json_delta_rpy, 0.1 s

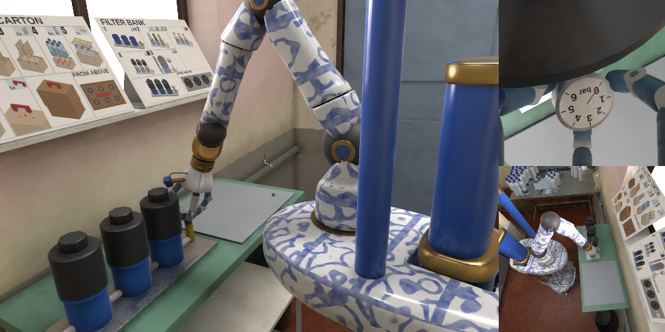R 474 121 100, 35 14 -93, 76 -63 19, 46, tips 0 -31 146, 27 16 146, -25 15 146. Base. Camera -276 679 541, 64 -70 -32, -75 -66 -5

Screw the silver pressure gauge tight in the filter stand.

{"arm": {"rotation": {"roll": 0.2, "pitch": 0.0, "yaw": -0.3}, "grip": 0.22, "thumb": {"thumb_x": 0.0, "thumb_y": -8.2, "thumb_z": 3.0}, "index": {"index_x": 9.4, "index_y": 6.4, "index_z": 4.5}, "middle": {"middle_x": -8.2, "middle_y": 6.1, "middle_z": 4.4}}}
